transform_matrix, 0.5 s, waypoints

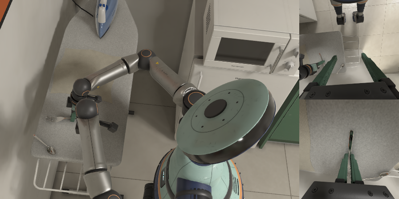R 543 -277 894, 24 4 -97, -15 99 1, 7. L 409 -38 1125, 0 0 -100, 0 100 0, 80. Camera 236 572 2326, -1 -57 -82, -99 -8 7
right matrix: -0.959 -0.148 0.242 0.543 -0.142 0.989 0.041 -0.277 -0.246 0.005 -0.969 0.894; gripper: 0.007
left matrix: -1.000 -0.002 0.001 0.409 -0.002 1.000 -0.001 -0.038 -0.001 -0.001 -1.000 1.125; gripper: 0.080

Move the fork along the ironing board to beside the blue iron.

right matrix: -0.971 0.085 0.222 0.518 0.086 0.996 -0.006 -0.345 -0.222 0.013 -0.975 0.953; gripper: 0.000
left matrix: -1.000 -0.002 0.001 0.409 -0.002 1.000 0.000 -0.037 -0.001 0.000 -1.000 1.125
